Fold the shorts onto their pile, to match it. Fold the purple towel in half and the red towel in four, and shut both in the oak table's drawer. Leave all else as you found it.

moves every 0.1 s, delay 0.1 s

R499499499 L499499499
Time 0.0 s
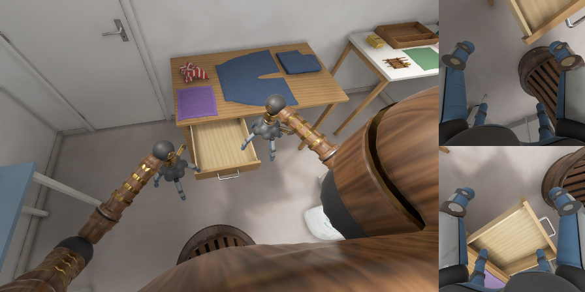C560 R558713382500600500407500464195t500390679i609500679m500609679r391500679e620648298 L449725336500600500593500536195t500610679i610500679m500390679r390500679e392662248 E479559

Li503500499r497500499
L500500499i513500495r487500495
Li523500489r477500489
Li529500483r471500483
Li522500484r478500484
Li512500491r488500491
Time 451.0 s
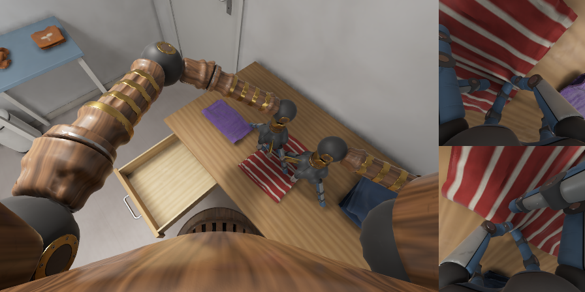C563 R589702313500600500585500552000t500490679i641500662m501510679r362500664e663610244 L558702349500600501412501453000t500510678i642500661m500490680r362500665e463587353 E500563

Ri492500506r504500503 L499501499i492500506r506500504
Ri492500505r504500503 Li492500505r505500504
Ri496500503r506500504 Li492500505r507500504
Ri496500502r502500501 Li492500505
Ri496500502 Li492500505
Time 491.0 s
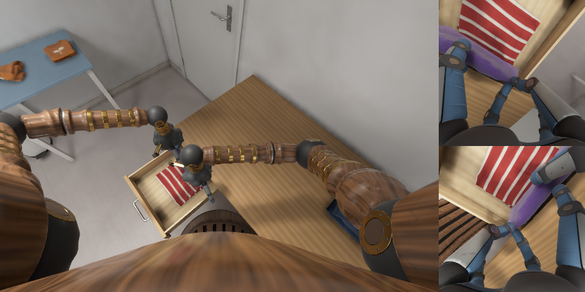C563 R478720314501600501585498552000t500493680i616500677m500513678r384500677e581649315 L442720356502600502411502454001t500507679i615500677m500487679r384500677e359604309 E500563

R489511489502500497500 L489510490503500497500e489502483
R489510489503500497500 L488509489503500497500
R489510489503500498500 L489510489503500497500
R490510489503500498500 L490510489503500497500
R491511490503500497500m500481488e480503499 L491510490503500497500
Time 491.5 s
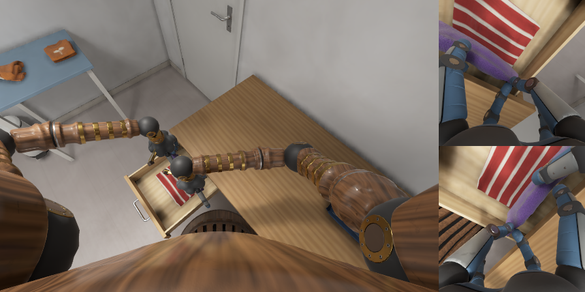C563 R473726309506600506585492552000t500493680i616500677m500513678r384500677e572652313 L437726351507600506412509454001t500507679i615500677m500487679r384500677e354606299 E500563

R490511491503500497500e479502500 L490511490502500497500
R490511491503500498500 L490511490502500497500
R490511489503500498500 L490510490503500497500
R490510489503500497500 L491510490503500497500
R491510490503500497500 L490511489503500497500
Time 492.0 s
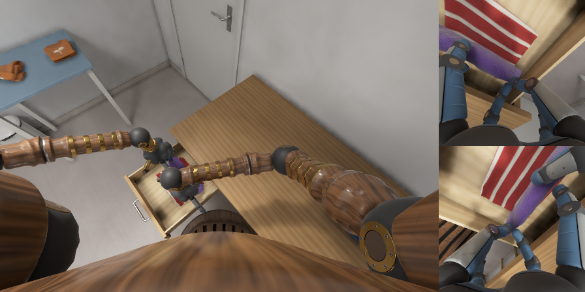C563 R467733304512599511584484551000t500493680i616500677m500513678r384500677e561654311 L431732347513599511412517455001t500507679i615500677m500487679r384500677e349609288 E500563

R491511490503499497500 L490511490503500497500
R490511490503499498500 L490511491503500497500
R490511491503500498500e478500496 L490511491503500497500
R491512490503500497500 L490511490503500497500
R491512490503500497500 L491511490503500497500
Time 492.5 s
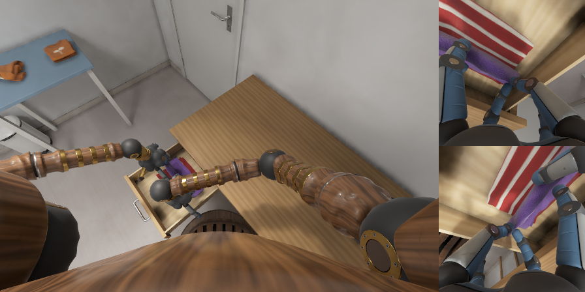C563 R462739300518597516583476550001t500493680i616500677m500514678r384500677e550655308 L426739342519597516414524456001t500507679i615500677m500486679r384500677e346611278 E500563

R491511490503500497500 L491511490503500497500
R490511491503500497500 L490511490503499496500
R490510490503500498500 L490510490503499496500
R490509490503500498500 L490509490503500497500
R491508491502500498500 L490508490502500498500
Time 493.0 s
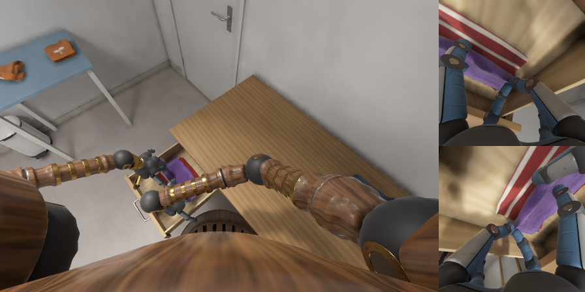C563 R456746295525595521581468549001t500494680i616500677m500514678r384500677e538656304 L420746337525594522416532457001t500507679i615500677m500486679r384500677e344612268 E500563

R491507491502499498500e480497495 L491507491502500498500
R493505492e483496497 L493504493
R495502495501500500500 L495502494
R498501497
hold
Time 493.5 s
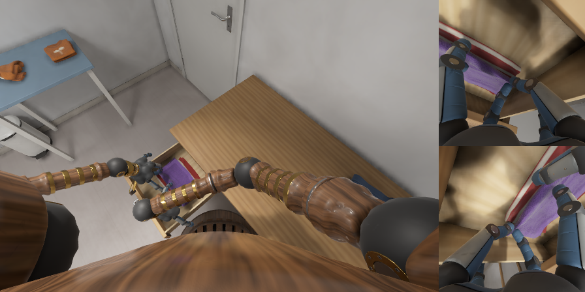C563 R452749291528593524580464548001t500494680i616500677m500514678r384500677e529655301 L416749333528593524417536458001t500507679i615500677m500486679r384500677e343612262 E500563

hold
hold
Rt500516490 L500500499501500499500
R500498499501500499500t500509493i508500496m500487492r492500497 Lt500492493i508500496m500515490r492500496
Rt500495497i520500488m500499497r480500489 L499499498t500505497i520500489m500502496r483500491
